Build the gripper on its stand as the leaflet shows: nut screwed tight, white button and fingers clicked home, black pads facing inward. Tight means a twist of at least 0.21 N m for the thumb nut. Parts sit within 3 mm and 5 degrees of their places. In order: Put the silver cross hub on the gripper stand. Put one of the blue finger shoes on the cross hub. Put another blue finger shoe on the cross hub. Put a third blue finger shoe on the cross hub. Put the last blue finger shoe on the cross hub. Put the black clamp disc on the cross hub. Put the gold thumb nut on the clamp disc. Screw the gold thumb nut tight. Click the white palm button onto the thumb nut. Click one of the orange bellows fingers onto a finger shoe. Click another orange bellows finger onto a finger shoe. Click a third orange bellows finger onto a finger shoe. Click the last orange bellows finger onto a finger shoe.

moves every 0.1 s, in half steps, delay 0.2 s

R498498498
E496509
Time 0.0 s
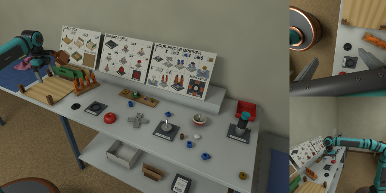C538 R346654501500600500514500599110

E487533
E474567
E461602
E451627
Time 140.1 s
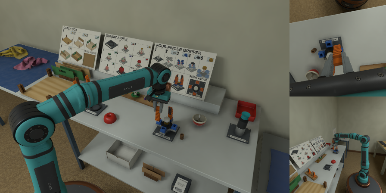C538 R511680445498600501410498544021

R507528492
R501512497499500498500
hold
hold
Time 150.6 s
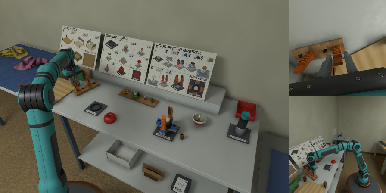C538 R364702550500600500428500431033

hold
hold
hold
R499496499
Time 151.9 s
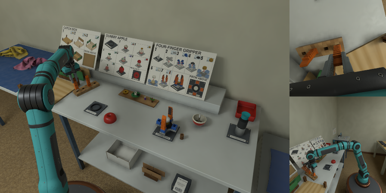C538 R364696550500600500428500431021

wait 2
R510476493500506500500
R524452484500514500500
R550422465500528500500
R577414448500542500500
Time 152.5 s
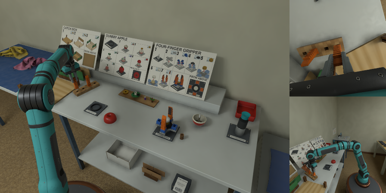C538 R365694549500600500427500432021

R603430432500556500500
R619458423500566500500
R628482417500570500500
R631492415501572498500
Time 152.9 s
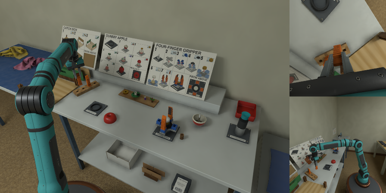C538 R379681540499600500411499454021

R631496415499572497500
R633498413498574498500
R631498414498574498500
R633496414500572498500
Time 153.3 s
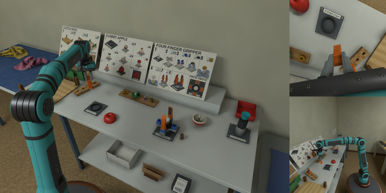C538 R402680526499600500400499496021

R630496414500572498500
R632496416500572498500
R631498416499572498500
R631498414498572496500
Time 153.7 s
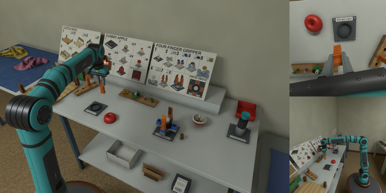C538 R425680511499600501408499540021

R631496415498572497500
R629496415497574497500
R630496415499574499500
R632498415498572499500
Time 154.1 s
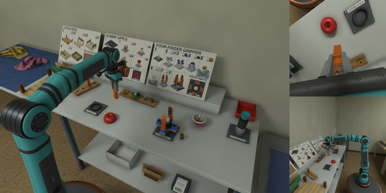C538 R448679496499600501434499575021

R632496414499572497500
R632496415499572497500
R630496415499572497500
R631496416498572498500
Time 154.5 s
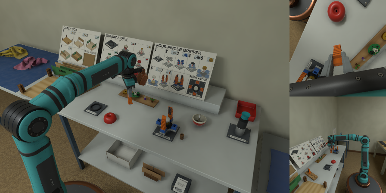C538 R472679482499600501474499596021

R631498415498572498500
R629500417498572498500
R618512423498566498500
R600526435498554499500
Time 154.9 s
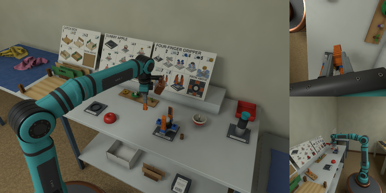C538 R495679467500600501518499598021

R564538459499536498500
R532542479499518498500
R508528494
R501512497
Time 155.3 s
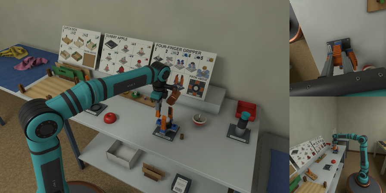C538 R511684457499600500547500588021

hold
hold
hold
hold
hold
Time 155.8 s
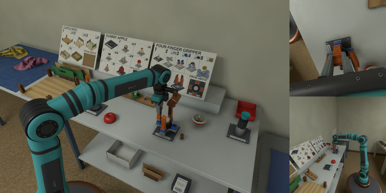C538 R512687456500600500548500588021

R496496500
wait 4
R499498498
R499502498
R500504500
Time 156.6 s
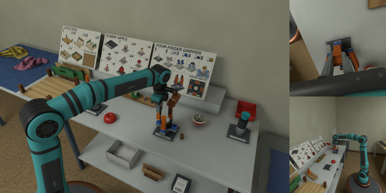C538 R511687457500600500548500588021

R500506500
R499504498
R497506499
R497506499
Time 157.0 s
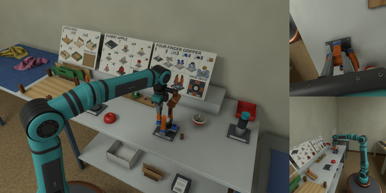C538 R512688457500600500548500588021

R497506499
R496508497
R498508496
R496508497
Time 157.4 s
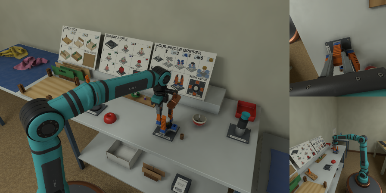C538 R512690457500600500548500588021

R497508499
R497508499
R497508499
R499512498
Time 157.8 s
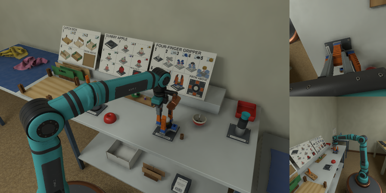C538 R512691457501600500548500588021

R499514498
R499516498
R497516499
R497518499
R499498498500500500500
hold
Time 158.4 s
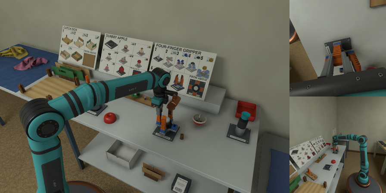C538 R512692457501600500548499588021

hold
hold
hold
R497498499
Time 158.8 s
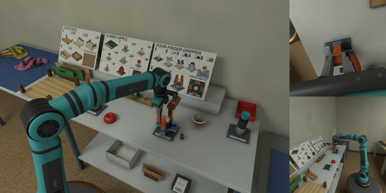C538 R512692457500600500548500588021

hold
hold
R497496499500500500500
hold
R496494497
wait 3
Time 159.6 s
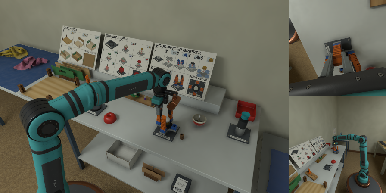C538 R512692457500600500548500588021

R497496499500500500500
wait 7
R497498499500500500510
hold
hold
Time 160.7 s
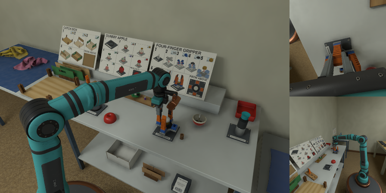C538 R512692457501600500548500588021

hold
R499496498
R498480496
R497456499
R478434514500502500500
R452424537500504500517
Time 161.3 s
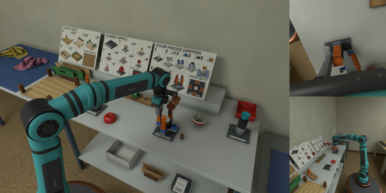C538 R512691457500600500548500588031

R421442564500506500500
R400470583500506500500
R388496594500506500500
R385506597500506500500
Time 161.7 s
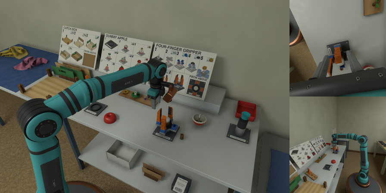C538 R505680462501600500549500587048

R383508597501508502500
R383508597501508502500
R384508598501508502500
R383508599501508502500
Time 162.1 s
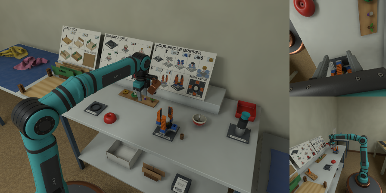C538 R486680479501600499553500585048

R383508599501508502500
R382508597501508502500
R382508597501508502500
R383508598501506502500
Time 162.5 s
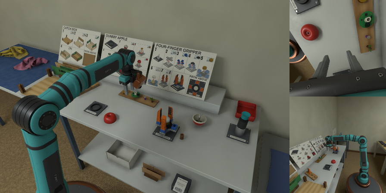C538 R465682496501600499557500582048

R383508598501506502500
R384506599501508502500
R382508600501508502500
R382508600501508502500
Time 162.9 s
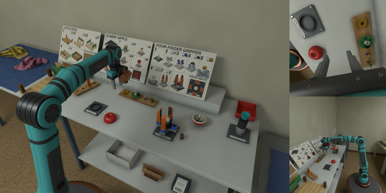C538 R445683514500600499561500580048

R381510598500506500500
R384508598501508502500
R384508598501508502500
R383508597501508502500
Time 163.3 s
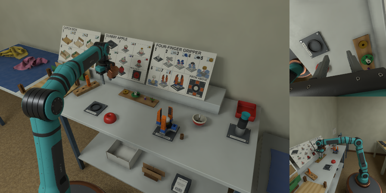C538 R425685531500600499564500577048

R383508598501508501500
R383508598501508501500
R390508593501506501500
R399506585500506500500
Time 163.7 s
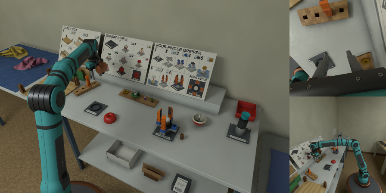C538 R405686548500600499568500573048

R418506568
R440504548501504501500
R465502527
hold
